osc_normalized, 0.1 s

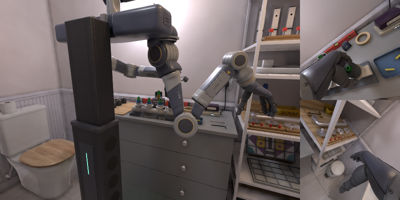R 209 -567 187, 0 1 -100, 50 -87 -1, 96, tips 15 -12 123, 21 106 124, 4 106 125, -13 107 122, -28 104 102. L 443 -125 122, 0 0 -100, -97 -26 0, 58, tips 16 -10 124, 24 -83 126, 6 -83 126, -10 -40 66, -21 -39 59. Base. Camera -524 -485 388, 85 47 -24, 48 -88 -1

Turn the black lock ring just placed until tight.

[0.000, 0.000, 0.000, 0.000, 0.000, 0.000, -1.00, 0.000, 0.000, 0.000, 0.000, 0.000, 0.000, 0.000, 0.000, 0.000, 0.000, 0.000, 0.000, 0.000, 0.000, 0.000, 0.002, 0.002, -0.003, 0.004, -0.004, 0.013, -0.22, 0.000, 0.000, 0.000, 0.000, 0.000, 0.000, 0.000, 0.000, 0.000, 0.000, 0.000, 0.000, 0.000, 0.000, 0.000, 0.000, 0.000, 0.000]
